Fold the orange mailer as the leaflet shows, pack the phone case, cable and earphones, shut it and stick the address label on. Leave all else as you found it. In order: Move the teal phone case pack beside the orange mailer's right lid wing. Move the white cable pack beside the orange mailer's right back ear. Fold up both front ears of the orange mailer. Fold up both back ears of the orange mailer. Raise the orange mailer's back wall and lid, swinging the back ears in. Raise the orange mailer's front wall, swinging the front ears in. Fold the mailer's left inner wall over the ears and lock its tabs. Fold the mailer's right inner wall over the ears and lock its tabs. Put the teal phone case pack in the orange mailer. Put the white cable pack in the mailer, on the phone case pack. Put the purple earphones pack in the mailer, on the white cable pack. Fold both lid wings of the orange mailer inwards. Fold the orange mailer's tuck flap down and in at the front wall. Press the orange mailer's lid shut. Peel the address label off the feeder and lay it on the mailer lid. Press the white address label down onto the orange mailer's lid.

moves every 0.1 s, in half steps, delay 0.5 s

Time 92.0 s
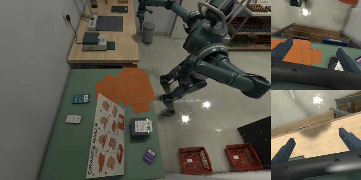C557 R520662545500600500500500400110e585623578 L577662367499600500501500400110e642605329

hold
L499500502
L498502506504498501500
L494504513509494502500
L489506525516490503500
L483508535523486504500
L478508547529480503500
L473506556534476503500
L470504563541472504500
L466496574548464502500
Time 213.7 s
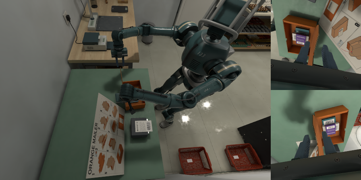C557 R479666412505596471598500518031e524635482 L493666338495596529402500482031e569630323

R508564481 L505562522
R508568478 L503568521
R505546485500500500492 L500544513500498500492
R502522494 L499522507
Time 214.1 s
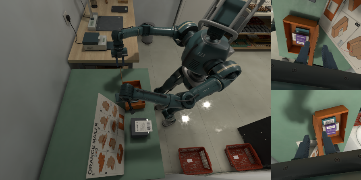C557 R479666412505596471598500518031e524635482 L493666338495596529402500482031e569631324

R501508498500500500494 L499508504500500500494
R500500500
R500500500500500500497 L500500500500500500497
hold
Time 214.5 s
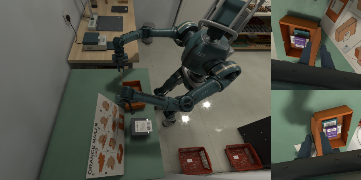C557 R481678408505596472598500518015e525641481 L493677341495596529402500482015e570639322

R500500500500504500497 L502498501500496500497
R507500501500526500500 L507498504500474500500
R514500499500552500500 L513500506499448502500
R518500497500564500500 L516500509499436502500
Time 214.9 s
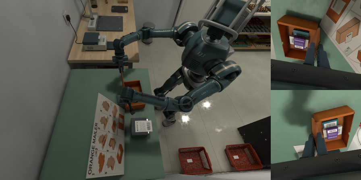C557 R481678408505596472598500518003e525641481 L493679342495596529402500482003e570640323

R518500494500566500500e505500522 L515500510500434500500
R516500493500568500500 L514500512500434500500
R518500491500568500500 L514500514500432500500
R518500489500566500500 L511500515500432500500
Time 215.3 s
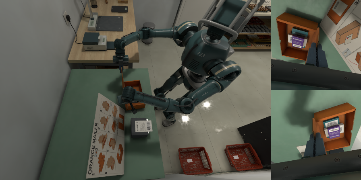C557 R482679408500596471600500499002e525642484 L495679342489596527407500463002e573642318

R514500486500566500500 L509500518500434500500
R513500485500566500500 L506500518500434500500e499502502
R513500485500566500500 L504500520500434500500e495498506
R513500482499566502500 L504500520500434500500
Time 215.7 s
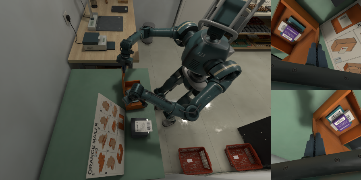C557 R486679407486596474588500452002e526643487 L498679344477596519435500424002e579647312

R513500482499566504500 L506500521500434503500
R516504482497562510500 L509504521499438510500
R520508486494556519500e498504477 L513508522499446520500
R532518493490534536500 L527518518497466537500
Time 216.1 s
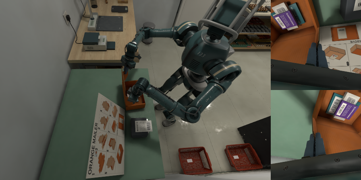C557 R488679405475595483556500417002e525643484 L499679348471595506478500402002e580648312

R544526501490512552500 L541528514493488552500
R550534506491500560500 L549536513489500559500
R547540506489498562500 L546542510488502561500
R543544505489498562500 L541546511488502561500
